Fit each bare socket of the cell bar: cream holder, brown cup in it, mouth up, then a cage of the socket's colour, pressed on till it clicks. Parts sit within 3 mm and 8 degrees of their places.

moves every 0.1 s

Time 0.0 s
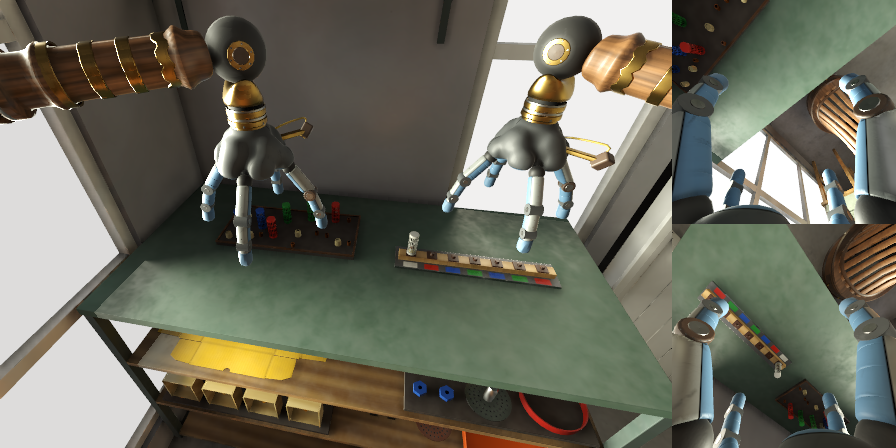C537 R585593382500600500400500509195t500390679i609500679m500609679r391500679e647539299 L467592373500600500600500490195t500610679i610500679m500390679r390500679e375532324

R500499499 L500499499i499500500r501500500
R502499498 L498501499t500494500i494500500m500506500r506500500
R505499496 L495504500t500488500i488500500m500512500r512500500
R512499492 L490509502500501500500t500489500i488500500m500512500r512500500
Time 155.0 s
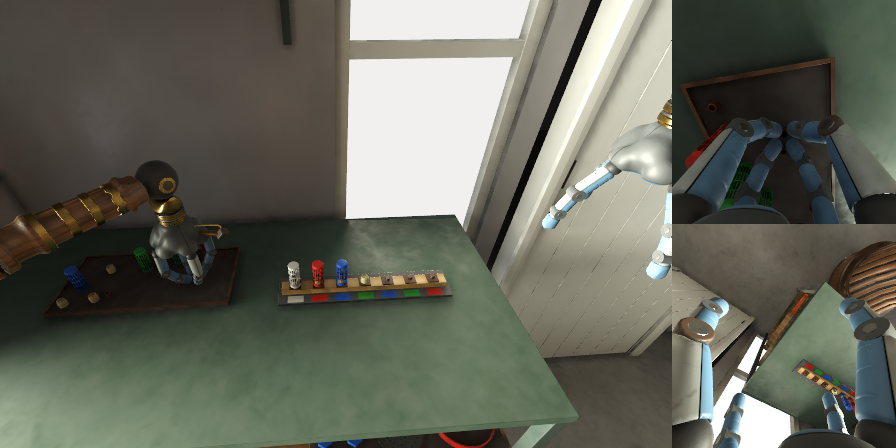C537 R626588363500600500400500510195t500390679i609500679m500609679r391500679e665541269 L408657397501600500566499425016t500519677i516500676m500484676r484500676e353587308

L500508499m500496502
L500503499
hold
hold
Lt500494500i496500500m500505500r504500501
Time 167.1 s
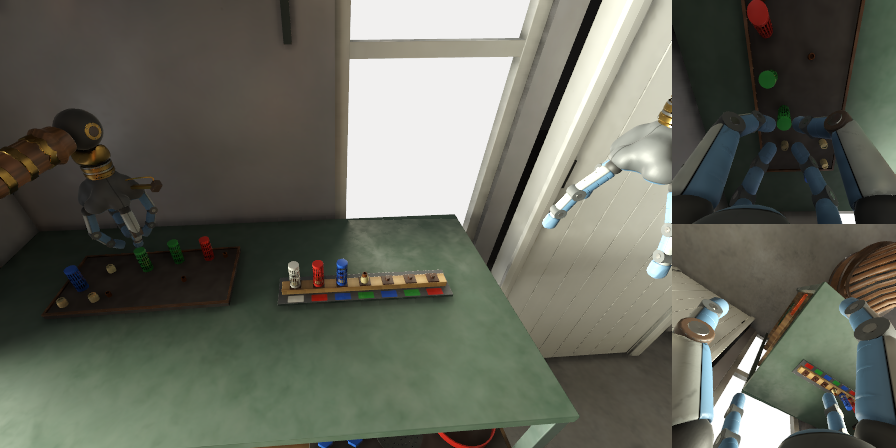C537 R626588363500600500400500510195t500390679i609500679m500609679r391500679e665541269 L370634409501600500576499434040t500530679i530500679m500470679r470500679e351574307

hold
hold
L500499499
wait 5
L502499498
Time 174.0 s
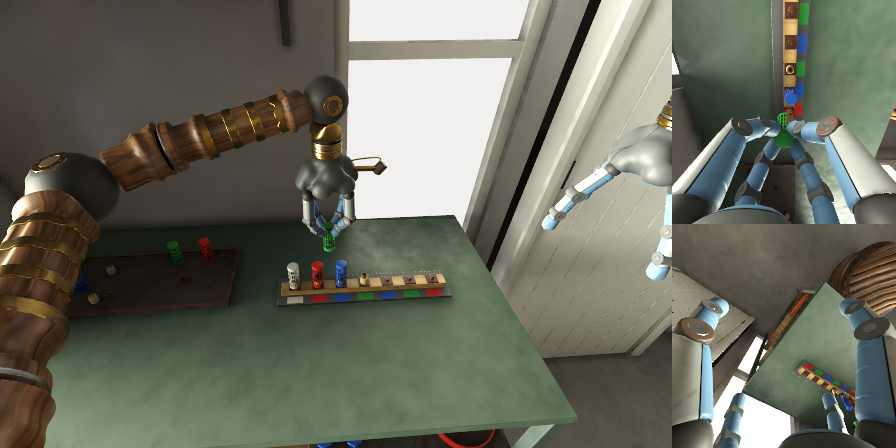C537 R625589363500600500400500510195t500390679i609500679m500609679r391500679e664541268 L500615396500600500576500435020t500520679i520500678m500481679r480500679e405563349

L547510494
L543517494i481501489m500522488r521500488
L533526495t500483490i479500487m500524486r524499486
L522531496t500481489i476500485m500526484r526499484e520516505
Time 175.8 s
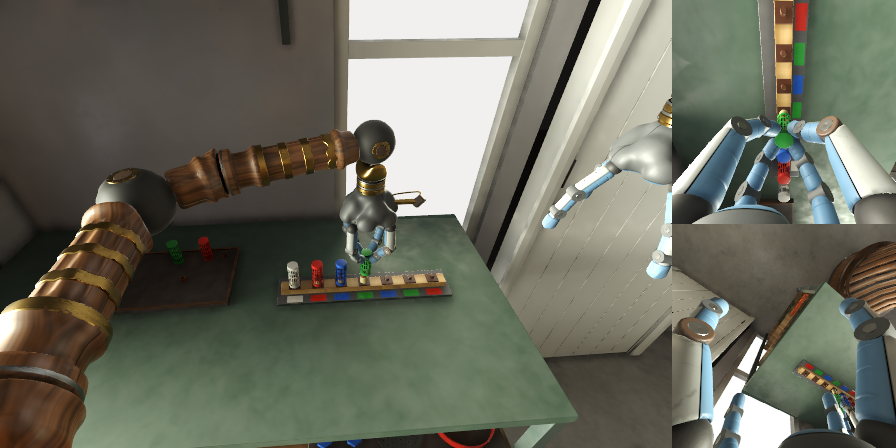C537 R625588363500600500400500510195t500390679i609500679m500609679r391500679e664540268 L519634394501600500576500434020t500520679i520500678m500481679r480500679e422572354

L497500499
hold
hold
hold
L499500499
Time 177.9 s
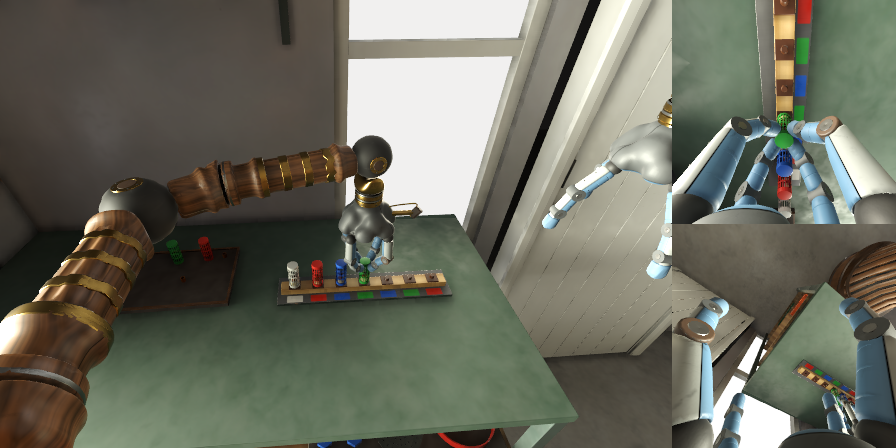C537 R625588363500600500400500510195t500390679i609500679m500609679r391500679e664541269 L519641394501600500576500434020t500520679i520500678m500481679r480500679e422576354

L498504499t499482489i478501487m499525485r525499485
L498505499t499480488i475501485m499528483r527499483
L498506499t499478487i473501483m499530481r530499481
L498507499t499479487
L498509499
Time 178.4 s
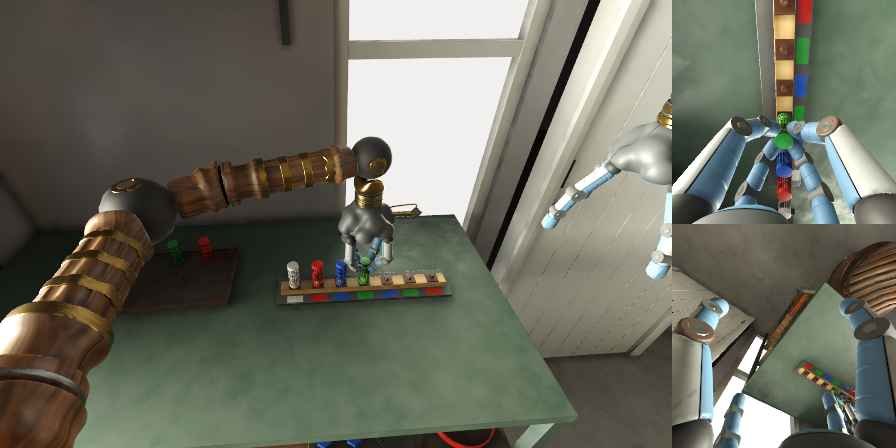C537 R625588363500600500400500510195t500390679i609500679m500609679r391500679e664541269 L519642395501600501576500434019t500520678i520500677m500481679r481500678e422576354

L498510499t499479487
L498511499t500480488i472500483m500531480r530500481
L498512499
L499514499
L499515499
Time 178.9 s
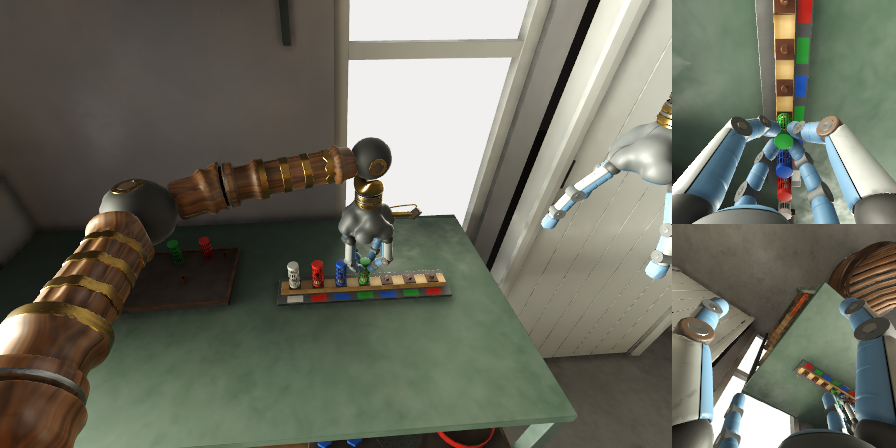C537 R625588364500600500400500510195t500390679i609500679m500609679r391500679e664541270 L519642395501600501575500434019t500520678i520500677m501481679r481500678e422577354

L498499500
hold
hold
L498500499
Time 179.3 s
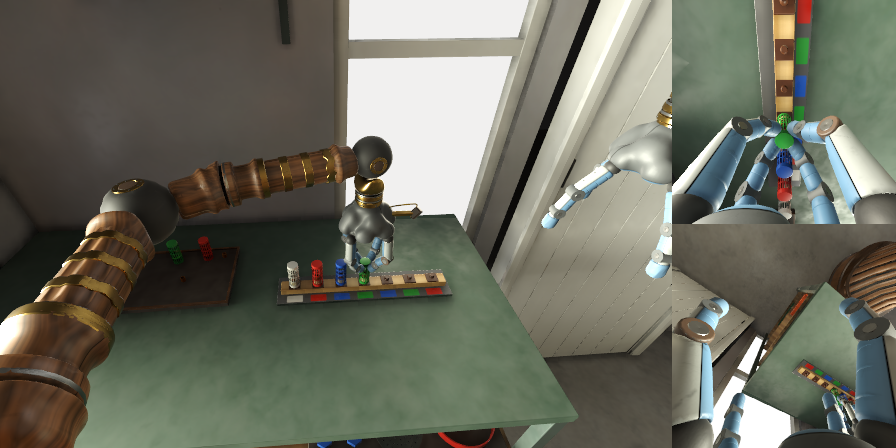C537 R625589364500600500400500510195t500390679i609500679m500609679r391500679e664541269 L519642394501600500575500434019t500520678i520500678m500481679r481501678e422576354

hold
hold
L498499499
L498497499
hold
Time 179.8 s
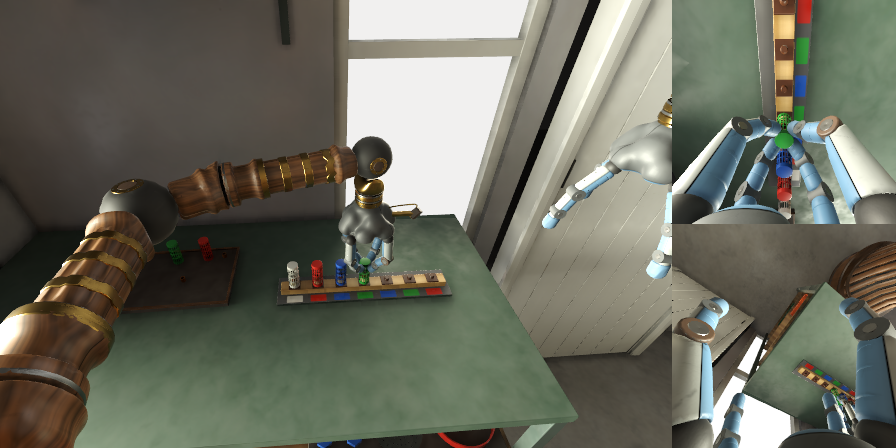C537 R625588363500600500400500510195t500390679i609500679m500609679r391500679e664540269 L519642394501600500575500434019t500520678i520500678m501481679r481501678e422576353

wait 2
Lt500489494i485500492m500516491r516500491
L498498499t500500499i499500500m500501500r501500500
L498499499t500501500i501500500m500499500r499500500
Lt500501500i501500500m500499500r499500500
L499501499t500501499i501499499m500498499r498500499
Lt500502499i502499499m500498499r498500499
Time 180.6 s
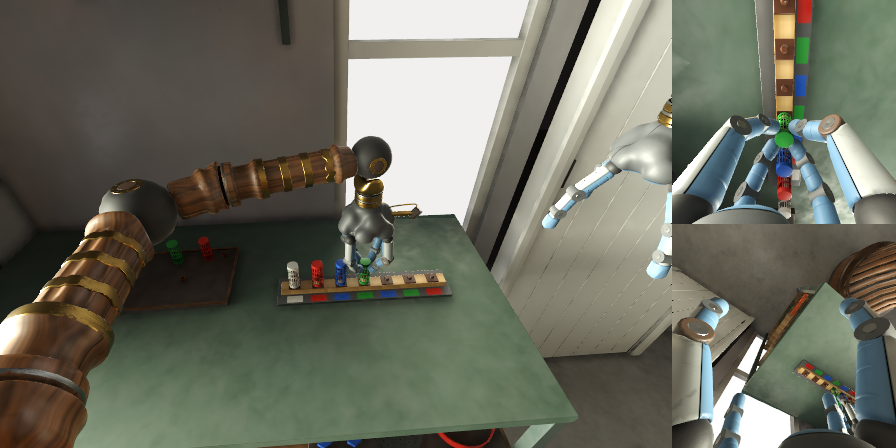C537 R625588363500600500400500510195t500390679i609500679m500609679r391500679e664540269 L519642394501600500576500435024t500523679i523501679m501479679r479501679e422576353

L499501499t500505500i505499500m499493500r494499500
L499501499i505500500
Lt500502500i503500500
Li501500500m500498500
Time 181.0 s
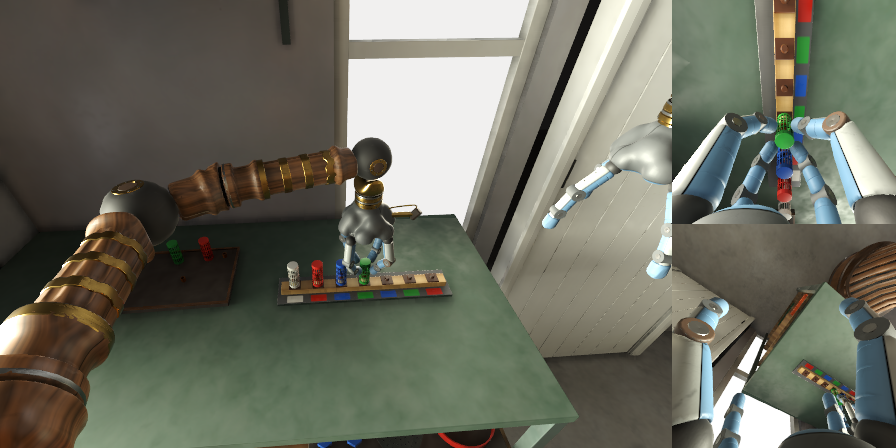C537 R625588363500600500400500510195t500390679i609500679m500609679r391500679e664540269 L519642394501600500576500434035t500527678i527500678m500473679r473500679e422577353

hold
Li500500501
hold
L498495499
L498489499
L494480499
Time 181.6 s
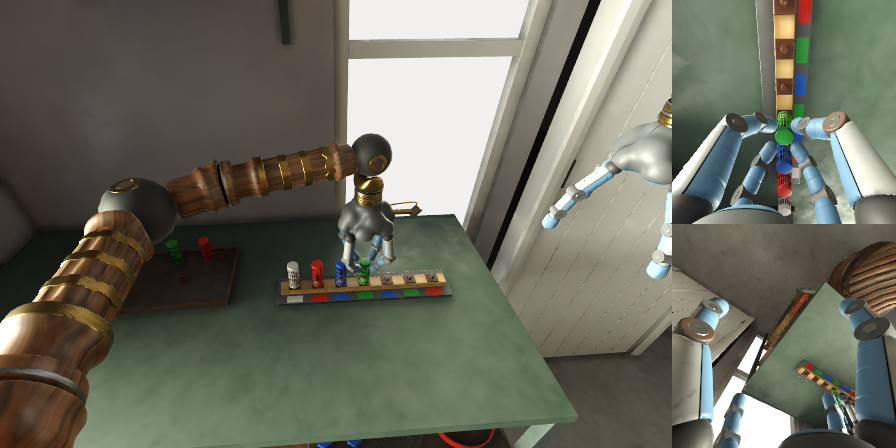C537 R625588363500600500400500510195t500390679i609500679m500609679r391500679e664540268 L518639394501600500576500434035t500527678i527500679m500473679r473500679e422576353

L488474500e496486500
L475475501500501500500e483485497
L463480502500502500500e473491494
R498499499 L452487503500503500500e464497490
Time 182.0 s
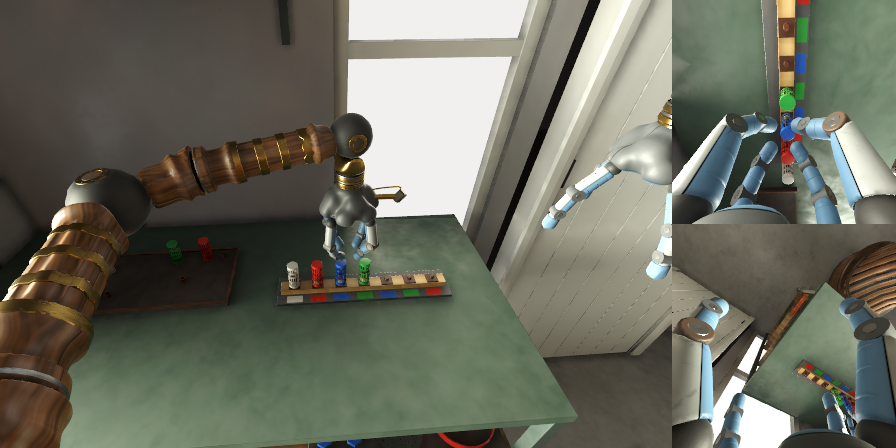C537 R625589363500600500400500510195t500390679i609500679m500609679r391500679e664541269 L506630395501600501574500433035t500527678i527500679m500473679r473500679e413571352

L446492503499504500500e461500488
L444498503499504500500e460502485
L444500504500504500500e461503484
L445502503500504501500e463504483
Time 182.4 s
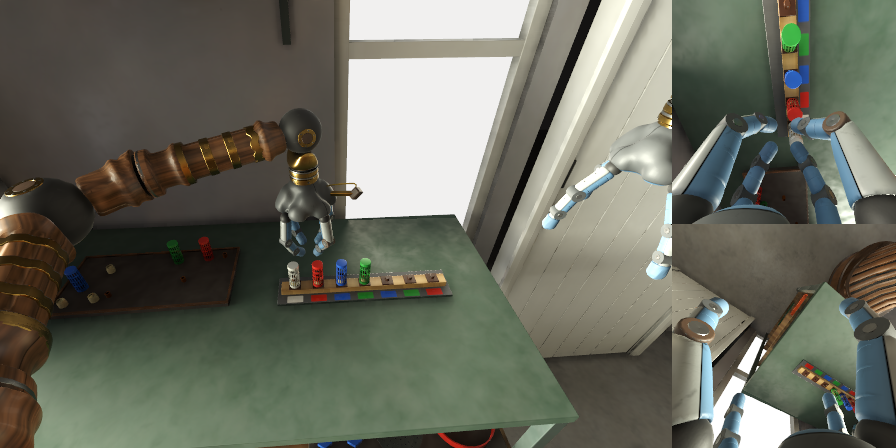C537 R625589363500600500400500510195t500390679i609500679m500609679r391500679e664541268 L482629397501600501570500428035t500527678i527500679m500473679r473500679e394571344

L445502503499504501500e466503482
L444503503499504500500e466503480
L444502504500504500500e466504478
L444502503500504500500e470504479
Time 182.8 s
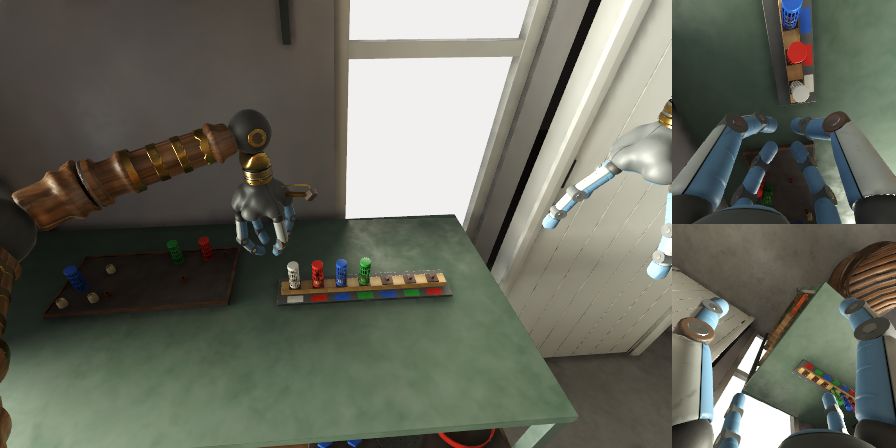C537 R626588363500600500400500510195t500390679i609500679m500609679r391500679e664541268 L461630398501600500566499424035t500527678i527500679m500473679r473500679e378572335

L445502503500504501500e472502479
L445503503500504501500e475502479
L445502503500504501500e476502479
L444502503500504500500e478502478
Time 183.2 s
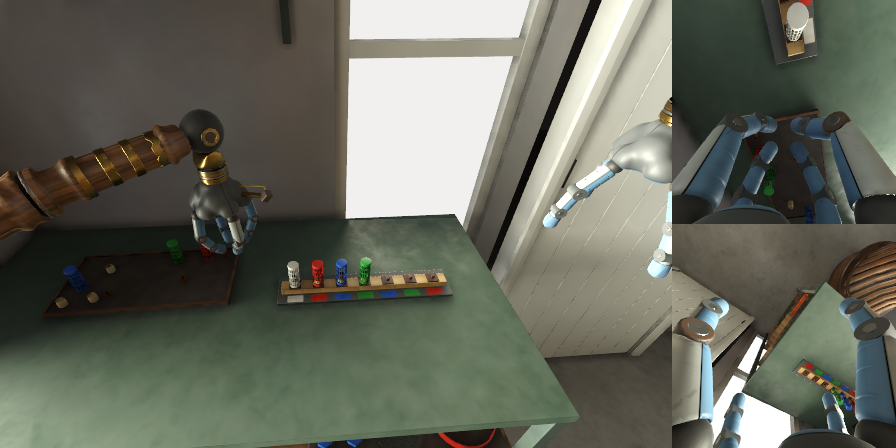C537 R626588363500600500400500510195t500390679i609500679m500609679r391500679e664540269 L434631400501600500560500420035t500527678i527500679m500473679r473500679e365571324

L444504503500504500500e479505479
L445501504500504501500e483501481
L445504503500504501500e484503481
L445501504500504500500e486500483
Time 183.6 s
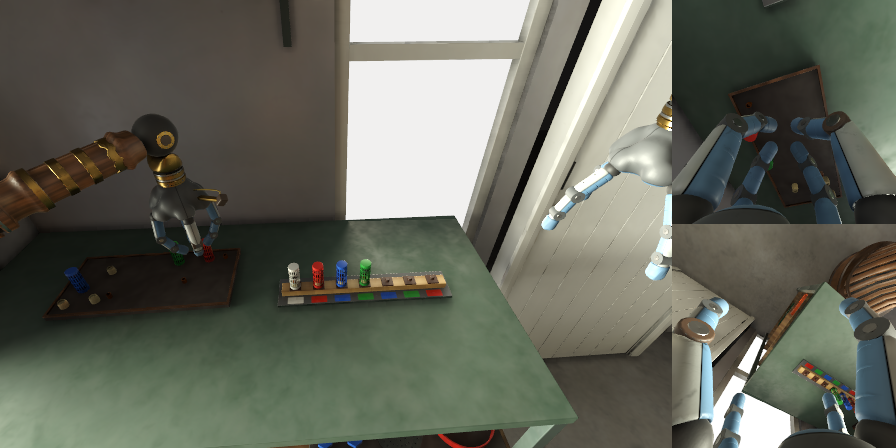C537 R626589363500600500400500510195t500390679i609500679m500609679r391500679e665541269 L410634402501600500555499416035t500527678i527500679m500473679r473500679e356575314

L445504503500504500500e488503485
L446501503501504501500e489500485
L446501503501503501500e491498488
L445503503500503501500e493499490
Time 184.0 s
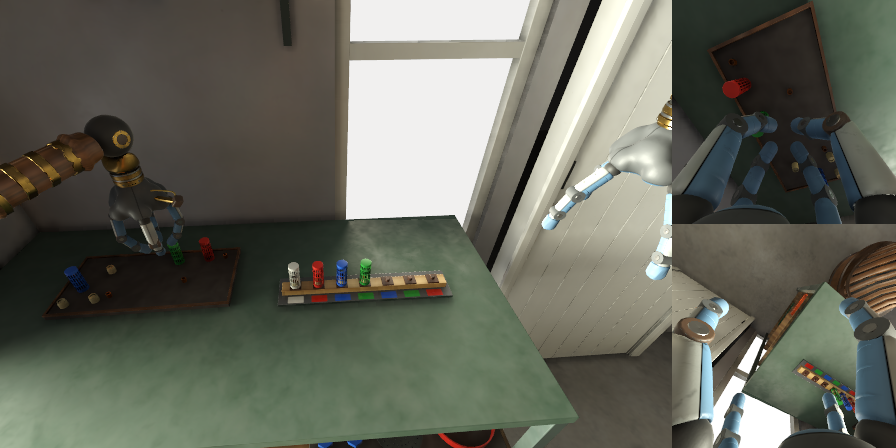C537 R626588363500600500400500510195t500390679i609500679m500609679r391500679e665540269 L386635404501600500550499413035t500527678i527500679m500473679r473500679e350574307

L445503503500504501500e495501492
L447501503501504501500e496501494
L447502503501504501500e497500495
L451503503500503501500e500500500
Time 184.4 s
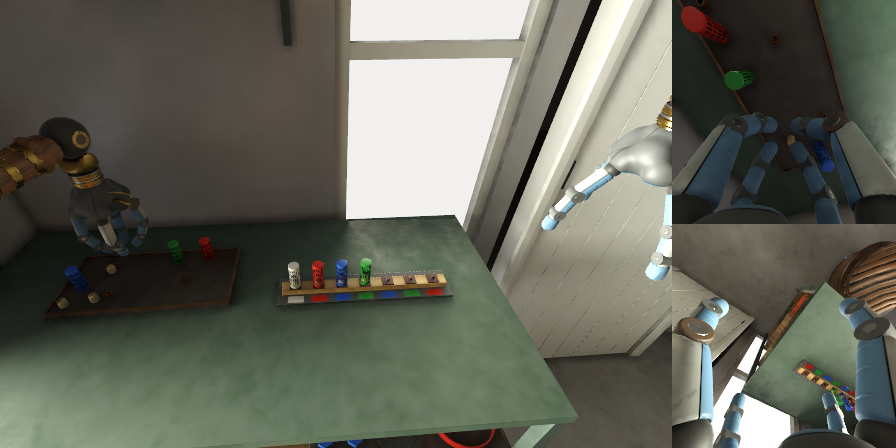C537 R626589363500600500400500510195t500390679i609500679m500609679r391500679e665541269 L362636406501600500544499410035t500527678i527500679m500473679r473500679e348574302

L457500503500502501500e502498503
L466500502e502497503
L474500501
L483500500
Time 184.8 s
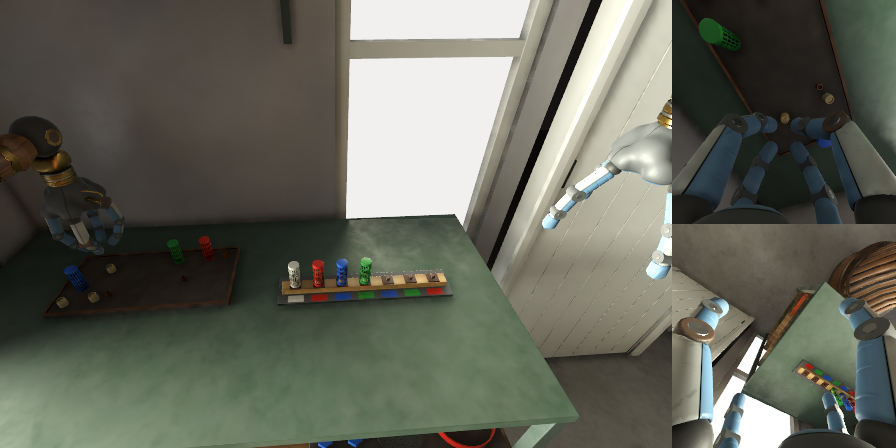C537 R626588363500600500400500510195t500390679i609500679m500609679r391500679e665541269 L348636407501600499543499410035t500527678i527500679m500473679r473500679e348573302

L490499500
hold
L500499499
hold
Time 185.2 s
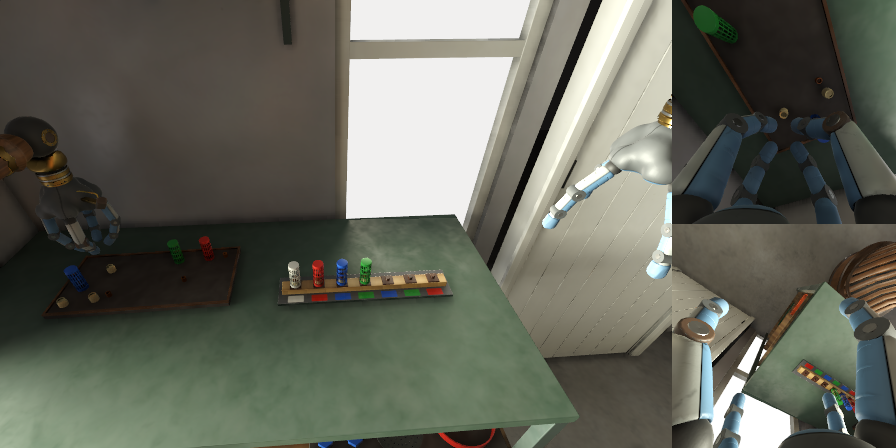C537 R626588363500600500400500510195t500390679i609500679m500609679r391500679e665541269 L346637407500600500543499410035t500527678i527500679m500473679r473500679e348573302

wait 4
L502499499
hold
hold
hold
L501502499i497500499m500502499r503500499
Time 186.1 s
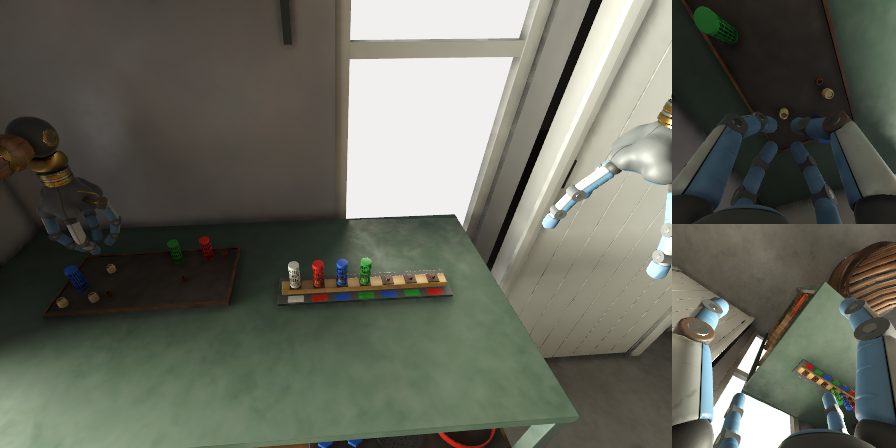C537 R626588363500600500400500510195t500390679i609500679m500609679r391500679e665541269 L346637407500600500543500410035t500527678i527500679m500473679r473500679e348573302

L501507499t500495498i491500496m500509496r509500496
L501515499t500499500i497500499m500503499r503500499
L501522499t500495497i492500496m500508496r508500496
L501528499t500502501i505500502m500496502r496500502e503514503
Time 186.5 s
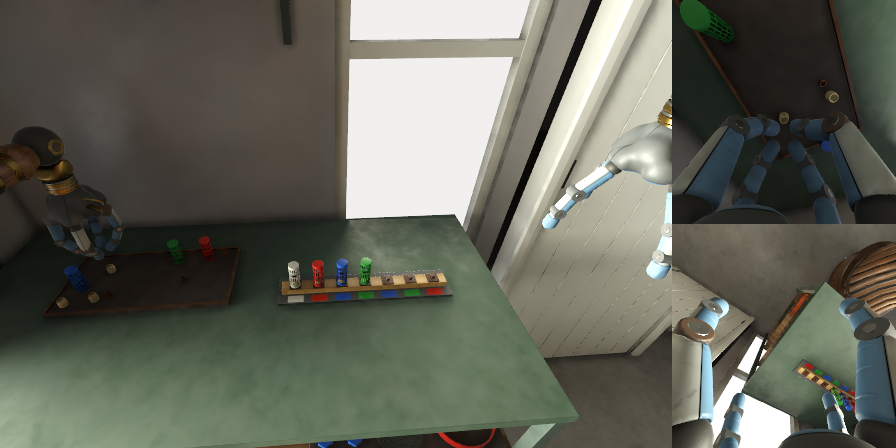C537 R626588363500600500400500510195t500390679i609500679m500609679r391500679e665541269 L346643407500600499543499410027t500524677i522500677m500478676r478500677e348577302

L501530499i505500502e503515502
L500526499r494500503e503514502
L500521499t500501501e503512502
L500513499
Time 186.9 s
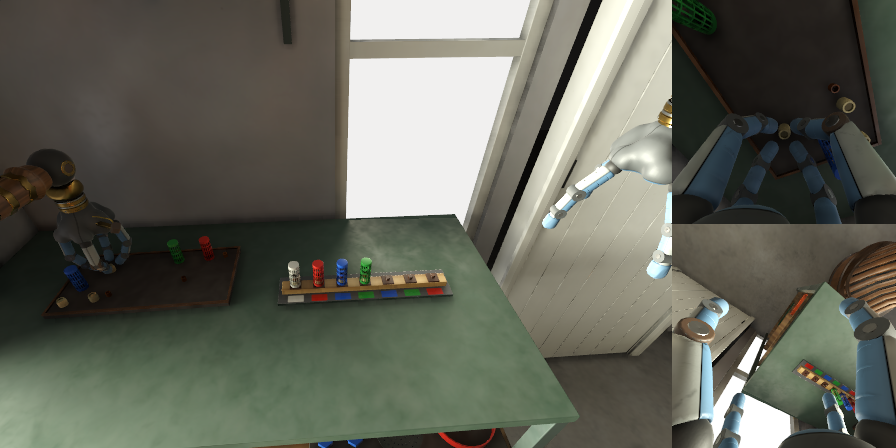C537 R626588363500600500400500510195t500390679i609500679m500609679r391500679e665541269 L346655407500600499543499410032t500526678i526500679m500474678r474500679e349583302

L501507499
L501502499
hold
hold
Lt500495500i495500500m500504500r505500500
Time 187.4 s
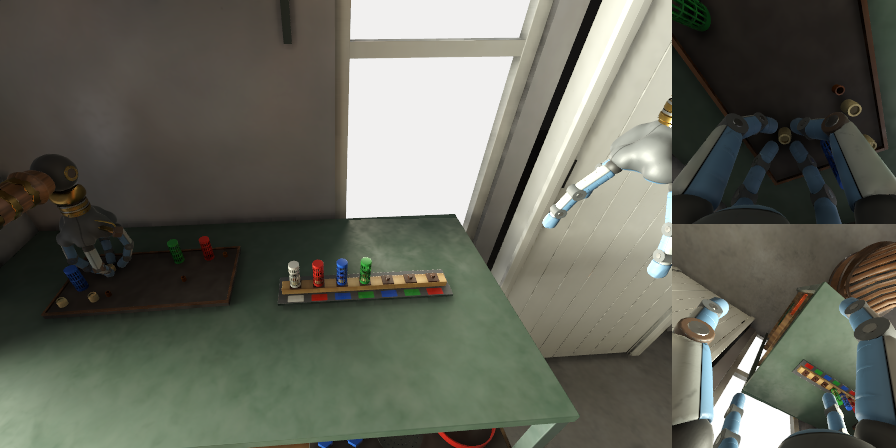C537 R626588363500600500400500510195t500390679i609500679m500609679r391500679e665540269 L346657407500600500543500410033t500526679i526500679m500474678r474500679e349584302

hold
Lt500495500i495500500m500504500r505500500
Lt500495500i495500500m500504500r505500500
Lt500495500i495500500m500504500r505500500
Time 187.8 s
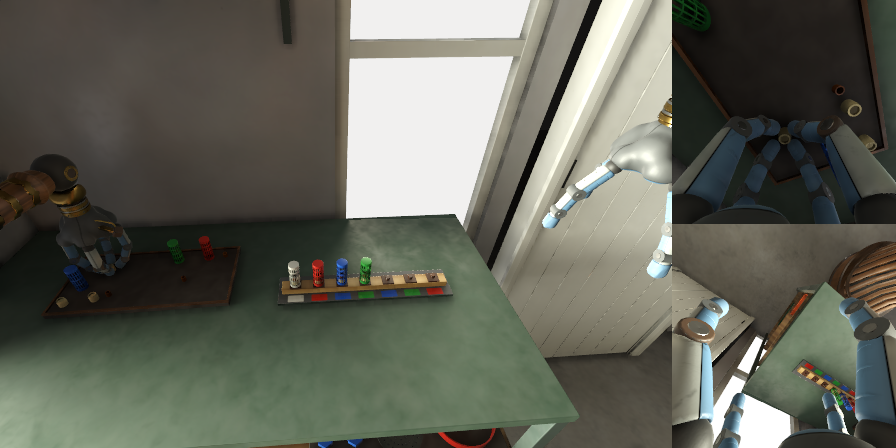C537 R626588363500600500400500510195t500390679i609500679m500609679r391500679e665540269 L346657407500600500543500410022t500520679i521500679m500478679r479500679e349584302

Lt500495500i495500500m500504500r505500500
Lt500495500i494500500m500505500r506500500
Lt500499500i499500499m500501500r502500499
Lt500496498i493500496m500506497r507500496
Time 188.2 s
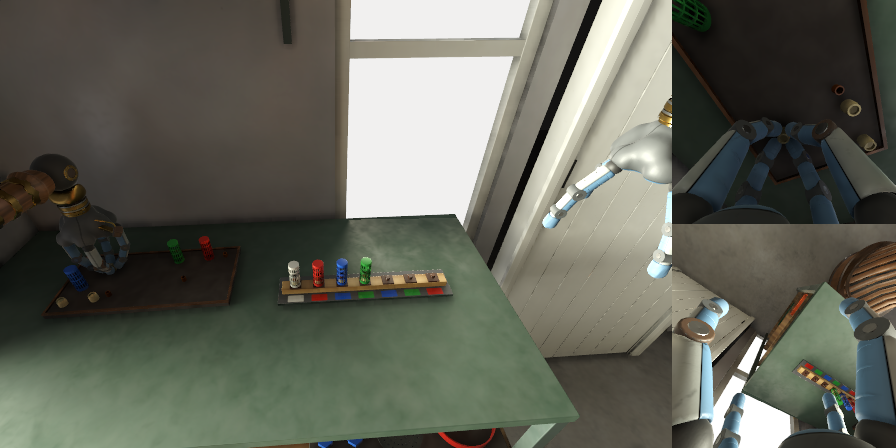C537 R626588363500600500400500510195t500390679i609500679m500609679r391500679e665541269 L346657407500600500543500410016t500516680i518500680m500481680r482500680e349584302

Lt500493495i488500492m500511493r512500492
Lt500490494i484500491m500515491r516500491
Lm500514492
Lm500513493r514500492
